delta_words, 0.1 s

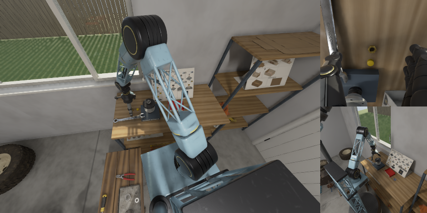R -267 784 600, -1 100 5, -15 -5 99, 152, tips 0 -88 177, 30 91 178, 0 89 178, -30 92 177. Camera 854, 0 80 60, 100 0 0

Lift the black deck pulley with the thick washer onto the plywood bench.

R up 1t500496499i500498500m500500500r500498501
